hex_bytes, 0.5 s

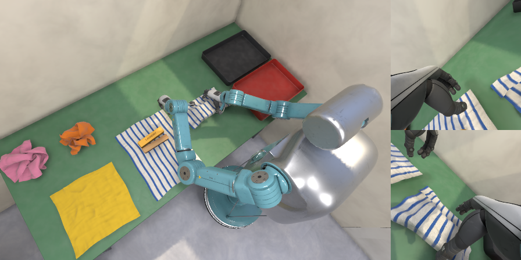R 221 1051 614, 0 100 0, -62 0 78, 96, tips 15 -12 123, 21 105 124, 4 106 126. L -18 1037 557, 0 100 0, 62 0 -78, 30, tips 15 -24 124, 21 -69 125, 4 -69 125. Base. Camera 1939, 12 91 39, 99 -13 0

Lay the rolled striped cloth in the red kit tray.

823824A35800800800000800800800800800800800800800800800800800800800AF0800800800800800800800800800800800800
